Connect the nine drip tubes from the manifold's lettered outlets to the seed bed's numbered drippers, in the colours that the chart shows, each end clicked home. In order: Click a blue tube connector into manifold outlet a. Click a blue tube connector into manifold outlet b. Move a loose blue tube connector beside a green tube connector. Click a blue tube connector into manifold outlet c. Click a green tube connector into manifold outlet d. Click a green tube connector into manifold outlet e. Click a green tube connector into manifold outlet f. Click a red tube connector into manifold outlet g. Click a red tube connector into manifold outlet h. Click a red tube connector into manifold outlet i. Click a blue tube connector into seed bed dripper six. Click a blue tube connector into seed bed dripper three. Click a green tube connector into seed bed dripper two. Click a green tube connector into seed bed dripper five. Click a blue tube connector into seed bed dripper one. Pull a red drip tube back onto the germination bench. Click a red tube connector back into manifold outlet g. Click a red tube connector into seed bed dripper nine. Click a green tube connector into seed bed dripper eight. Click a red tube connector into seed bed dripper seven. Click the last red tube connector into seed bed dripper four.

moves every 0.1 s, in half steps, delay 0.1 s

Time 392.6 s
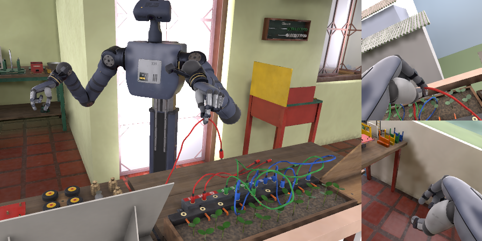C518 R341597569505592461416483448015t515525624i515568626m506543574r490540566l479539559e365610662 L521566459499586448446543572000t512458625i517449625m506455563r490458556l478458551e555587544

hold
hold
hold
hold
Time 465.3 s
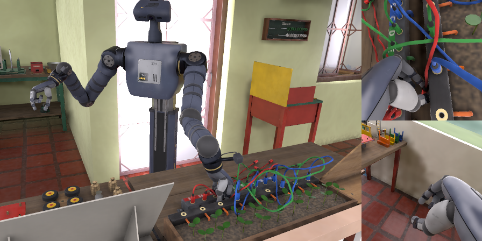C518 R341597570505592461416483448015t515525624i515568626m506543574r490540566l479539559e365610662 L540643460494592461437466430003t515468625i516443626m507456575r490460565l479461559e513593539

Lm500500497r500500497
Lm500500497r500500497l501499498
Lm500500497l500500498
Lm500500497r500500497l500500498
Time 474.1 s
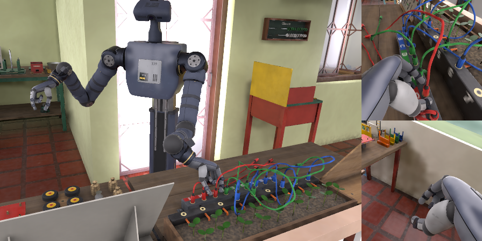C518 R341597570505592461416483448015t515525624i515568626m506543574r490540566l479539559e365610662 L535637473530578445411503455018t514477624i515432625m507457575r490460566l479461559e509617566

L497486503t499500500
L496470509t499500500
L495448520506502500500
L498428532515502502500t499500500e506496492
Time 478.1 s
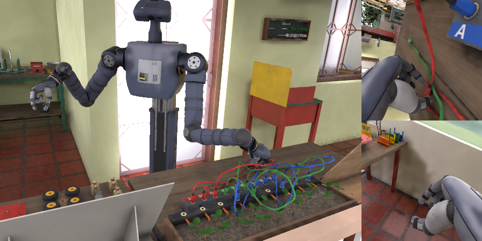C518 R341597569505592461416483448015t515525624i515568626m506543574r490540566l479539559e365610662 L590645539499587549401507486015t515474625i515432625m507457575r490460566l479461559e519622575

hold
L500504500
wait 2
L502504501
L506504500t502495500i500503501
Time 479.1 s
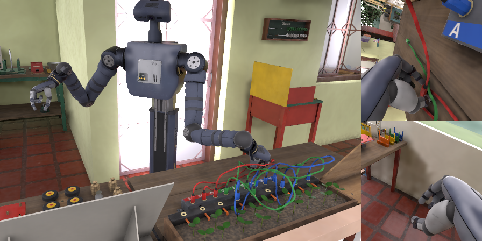C518 R341597570505592461416483448015t515525624i515568626m506543574r490540566l479539559e365610662 L591647539499587549401507486010t513471625i515435626m507457575r490460566l479461559e519622575

Lt502493500i500506500
Lt502493499i501507499
Lm500500499
Lt503488496i502512496m500500498r500500498l500499499
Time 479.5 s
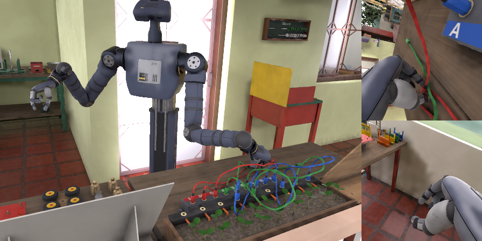C518 R341597570505592461416483448015t515525624i515568626m506543574r490540566l479539559e365610662 L591647539499587549401507486003t513467625i516441626m507457575r490460566l479461559e519622575

Lt503483495i502516495m500500497r500500497l501500497
Li502516494m500500497l501500497
Li503516494m500500497r500500497l501500497
Lm500500497r500500497
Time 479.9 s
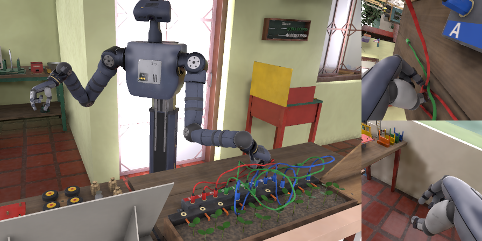C518 R341597569505592461416483448015t515525624i515568626m506543574r490540566l479539559e365610662 L591647539499587549401507486001t513465625i516442626m507457572r490460563l479461557e519622575

Lm500500497l500500498
Lm500500497r500500497l500500498
Lt504484495
Lt503489496i501510496m499500500r499500500l501500500
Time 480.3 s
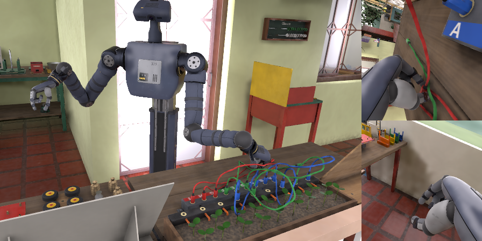C518 R341597570505592461416483448015t515525624i515568626m506543574r490540566l479539559e365610662 L591647539500587549401507486001t513466625i516443626m507456568r491460560l479461554e519622575

Lt503498498i500501498m500500502r499500503l500500503
Lt502504499i499495499m500500502r500500504
Lt502505500i499494500m500500502
L500500500t503505500i499494500m500500502r500500502l500500502
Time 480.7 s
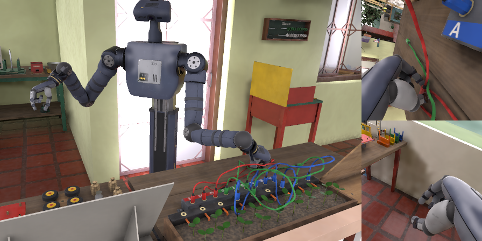C518 R341597570505592461416483448015t515525624i515568626m506543574r490540566l479539559e365610662 L591647539499587549401507486003t513466624i516440625m506456569r490460562l479461556e519622575

Lt503505501i500497500m500500502r500500502
L500498500t503504501i500499500m500500502r500500502l500500502
Lt502498501i500504500m500500503r500500502l500500502
L500498500t501496500
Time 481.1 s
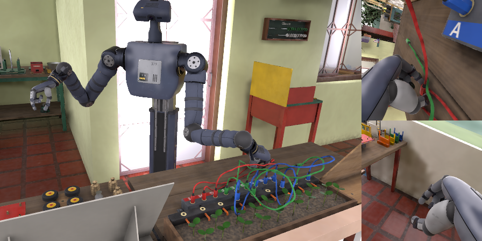C518 R341597570505592461416483448015t515525624i515568626m506543574r490540566l479539559e365610662 L591647539499587549401507486009t515470624i515436625m506456571r490460564l478461558e519622575

Lt500495500i500505500
Lt500495500i501505500
Lt500496500i501505500
Lt500498499i500503499
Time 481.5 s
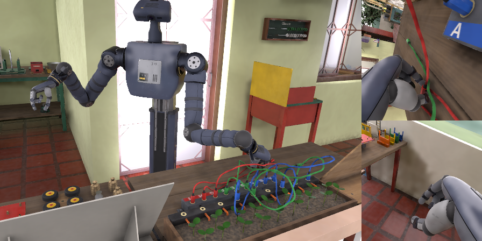C518 R341597569505592461416483448015t515525624i515568626m506543574r490540566l479539559e365610662 L591646539499587549401507486004t515467625i516440626m507456574r490460566l478461559e519622575

Lt501493497i501507497m500500498r500500498l501500499
Lt501488495i502512495m500500497r500500497l501500497
Lm500500497
Lt501488496m500500497r500500497l501500497
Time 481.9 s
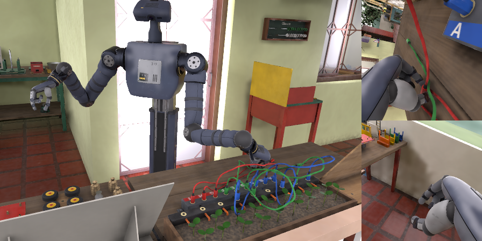C518 R341597569505592461416483448015t515525624i515568626m506543574r490540566l479539559e365610662 L591646539499587549401507486002t515466624i516442625m507456572r490460564l479461558e519622575

Lm500500497r500500497
Lm500500497l500500498
Lm500500497r500500497l500500498
L500498500500502500500
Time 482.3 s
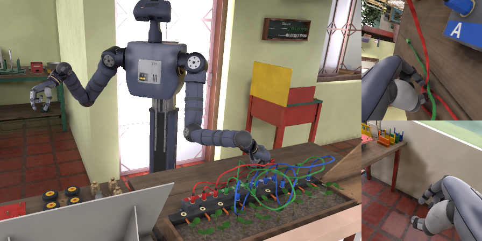C518 R341597569505592461416483448015t515525624i515568626m506543574r490540566l479539559e365610662 L591646539499587549401507486002t515465624i516442625m507456568r490460561l479461555e519622575

L498486501497508503500t502487496i502512496m500500497r500499497l500499498
L498468501493516504500m500500497l500499498
L496446499489524505500m500500497
L492430494487530506500m500499498r499499499l500499499
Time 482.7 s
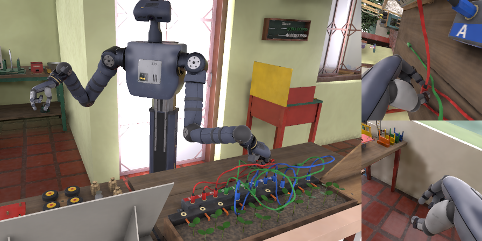C518 R341597569505592461416483448015t515525624i515568626m506543574r490540566l479539559e365610662 L591641539502589546400505495001t515465624i516441625m507456565r491459557l479460552e518622576

L481418484485532506500l500499499e501498498
L471416475486532508500e502494485
L459422463486532508500r500499499l500499499e493488475
L451432455486530508500e486486471
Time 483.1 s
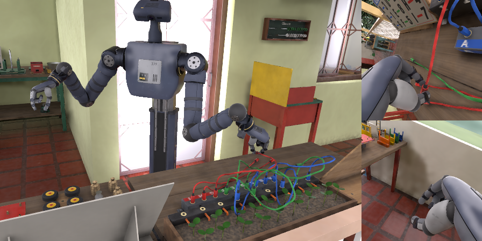C518 R341597570505592461416483448015t515525624i515568626m506543574r490540566l479539559e365610662 L586624534507594534402500519002t515465624i516441625m507455563r490459557l478459551e518622576

L441444449484530508500e480486470
L434452447484530508500
L430460446483530507500
L429466444481528507500e469488485
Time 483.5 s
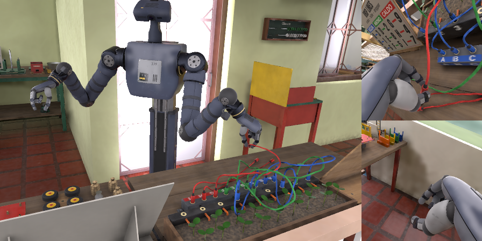C518 R341597569505592461416483448015t515525624i515568626m506543574r490540566l479539559e365610662 L572612522508598521409499541002t515465624i516441625m507455563r490458556l478458551e513619569

L427472445480528509500e482494494
L427476445478526510500e494498500
L427480445474520511500e499504504
L427480445470514512500e504506507
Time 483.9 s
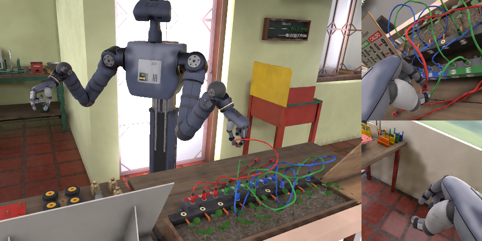C518 R341597569505592461416483448015t515525624i515568626m506543574r490540566l479539559e365610662 L556606509505600503419502559002t515465624i516441625m507455563r490458556l478458551e509617568

L427482445469506515500e498504509
L427484445469498516500e496502507
L429486442469490516500e495502505
L429486442471484514500e504502501
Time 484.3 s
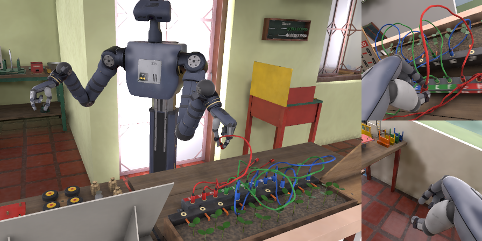C518 R341597569505592461416483448015t515525624i515568626m506543574r490540566l479539559e365610662 L539602496494598480420507560002t515465624i516441625m507455563r490458556l478458551e509618569

L428488440473482515500e497498495
L430488440475480515500e489492489
L430488438475480515500e489488482
L431488435475478515500e500486475
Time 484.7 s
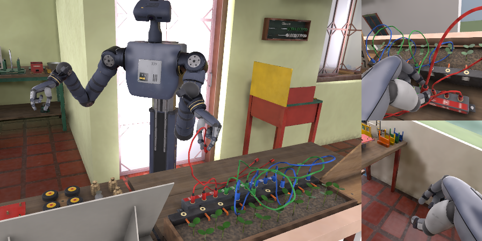C518 R341597569505592461416483448015t515525624i515568626m506543574r490540566l479539559e365610662 L523599482488591460412509546002t515465624i516441625m507455563r490458556l478458551e508617568

L434488431475478515500e512482466
L438490430475478515500e518476460
L443494426477478516500e519470454
L448496423477478516500e517464448
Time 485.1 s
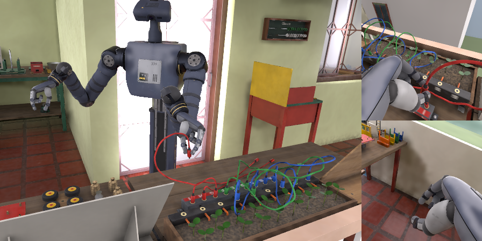C518 R341597569505592461416483448015t515525624i515568626m506543574r490540566l479539559e365610662 L508596466488581442404506529002t515465624i516441625m507455563r490458556l478458551e509613561

L457504416481480513500t503488496i502513495r500499500e519458445
L471516413484486510500e523452444
L493536419491492506500e535456453
L512556429e534466466
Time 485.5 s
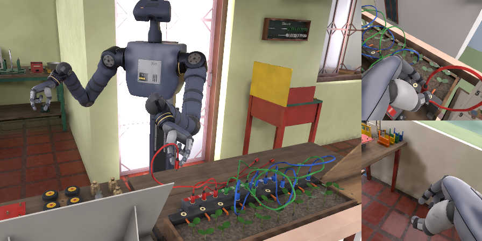C518 R341597569505592461416483448015t515525624i515568626m506543574r490540566l479539559e365610662 L500598447490571431401501515002t516465624i516442625m507455563r490457556l478458551e513604548

L525572446e521486486
L525580462e511500501
L519576476
L513566486
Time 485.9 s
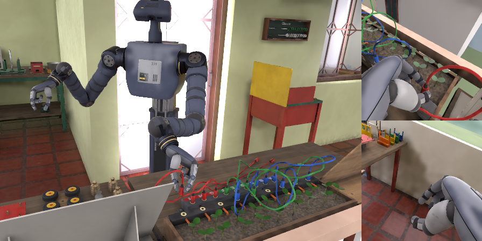C518 R341597569505592461416483448015t515525624i515568626m506543574r490540566l479539559e365610662 L505614435490571430401500515002t516465624i516442625m507455563r490457556l478458551e518599544

L507550494
L503532497
L501516498
hold
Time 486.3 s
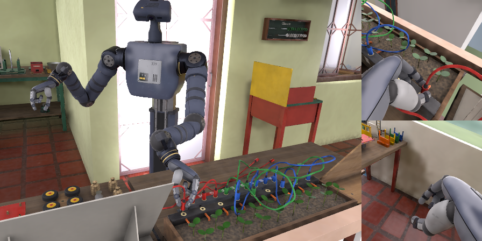C518 R341597569505592461416483448015t515525624i515568626m506543574r490540566l479539559e365610662 L506624434489571430401500515002t516465624i516442625m507455563r490457556l478458551e518600545

hold
hold
hold
hold
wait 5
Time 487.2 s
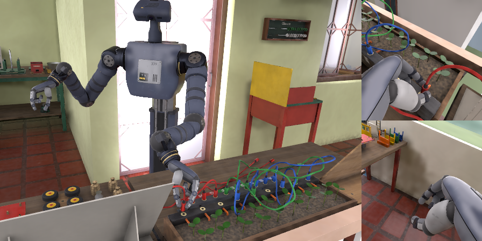C518 R341597569505592461416483448015t515525624i515568626m506543574r490540566l479539559e365610662 L506624434489571430401500515002t516465624i516442625m507455563r490457556l478458551e517600545

L503502503498500501500
L505504505496500501500
L505508503496500501500
L502510499
L500510500499500498500
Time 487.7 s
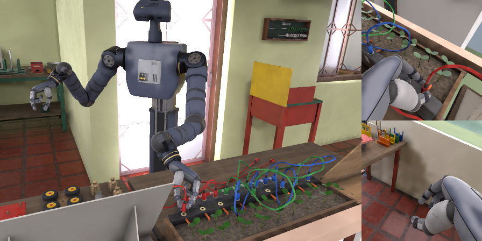C518 R341597569505592461416483448015t515525624i515568626m506543574r490540566l479539559e365610662 L507625434489570429401500515002t516465624i516442625m507455563r490457556l478458551e518602546

L498510501
hold
hold
hold
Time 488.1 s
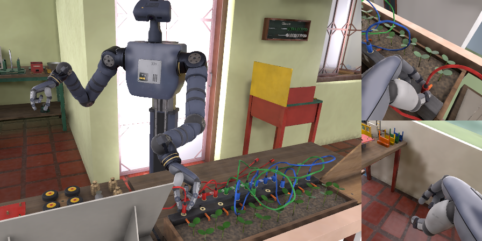C518 R341597570505592461416483448015t515525624i515568626m506543574r490540566l479539559e365610662 L507626434490569429401501515002t517465624i516442625m507455563r490457556l478458551e518602546

L498506501
L496506501
L496508501501500498500
L496510501
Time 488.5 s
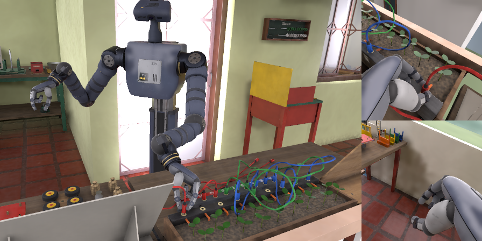C518 R341597570505592461416483448015t515525624i515568626m506543574r490540566l479539559e365610662 L507626434490569428401501515002t517465624i516442625m507455563r490457556l478458551e518602546

hold
hold
hold
Lt500487496
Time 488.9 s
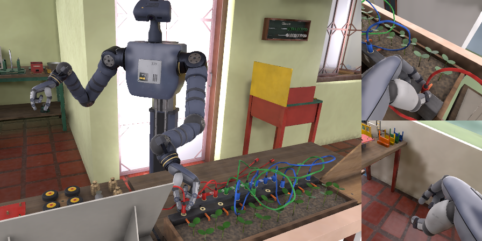C518 R341597570505592461416483448015t515525624i515568626m506543574r490540566l479539559e365610662 L507627434491569428401502515002t517465624i516442625m507455563r490457556l478458551e518602546

Lt500486495i502513495
L498512501499500498500t501481494i503518493
L498516501499500496500t501481493i503519492
L498520501501500496500
L498522501503500495500t501481493
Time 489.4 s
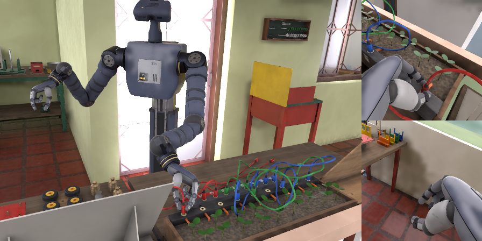C518 R341597570505592461416483448015t515525624i515568626m506543574r490540566l479539559e365610662 L506627434492568428401504515001t517465624i518442625m507455563r490457556l478458551e518602546

L501522502503500495500
hold
hold
hold
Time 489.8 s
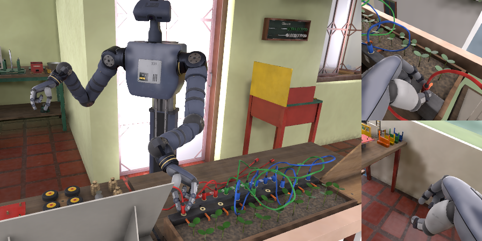C518 R341597570505592461416483448015t515525624i515568626m506543574r490540566l479539559e365610662 L506627435494568427401507515001t518464624i518442625m507455563r490457556l478458551e517602546

hold
L504524499t501478491i502523490
L504528499503500497500t501475489i502526488
L504528499503500495500t502474488i504526487
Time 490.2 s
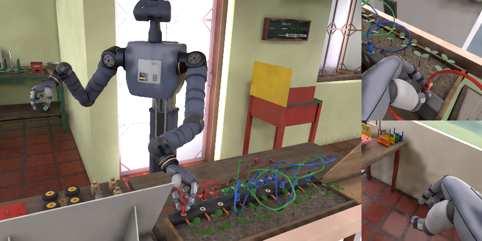C518 R341597570505592461416483448015t515525624i515568626m506543574r490540566l479539559e365610662 L506628435494568427401507515001t518465624i517442625m507455563r490457556l478458551e517602546

L500522500500500494500
L500518500t500475489i505527487
hold
hold
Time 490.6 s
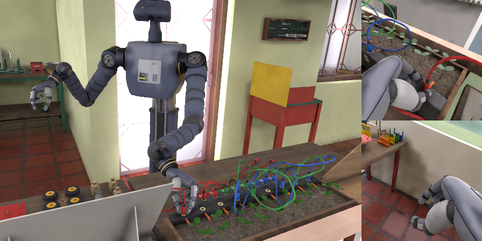C518 R341597570505592461416483448015t515525624i515568626m506543574r490540566l479539559e365610662 L507630435496568427402511515000t520463623i516442625m507455563r490457556l478458551e517602547

Lt498475489
hold
hold
hold
L502506499503500505500
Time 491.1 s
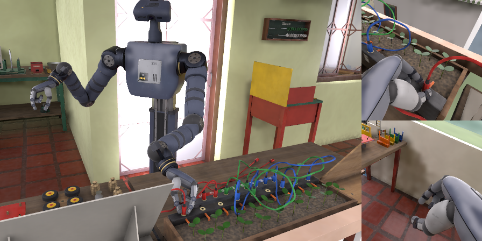C518 R341597570505592461416483448015t515525624i515568626m506543574r490540566l479539559e365610662 L507630435496568427402511515000t519463623i516442625m507455563r490457556l478458551e517602547

L503496497505500511500t498481493i504521491
L503492497503500510500t499493498i501508498
L503490497502500506500t501500500i500499500
L502490499501500504500t502501500i500498500
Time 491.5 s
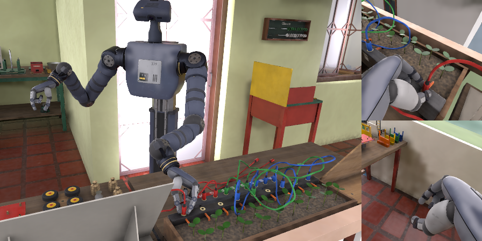C518 R341597569505592461416483448015t515525624i515568626m506543574r490540566l479539559e365610662 L507630434492569428401505515002t518465624i516441625m507455563r490457556l478458551e517602547

Lt502502499i500497499
Lt502503499i500496499
Lt499507500i500494500m500500503r500500503l500501501
Lt497506501i499495501m500501506r500501504l501502505
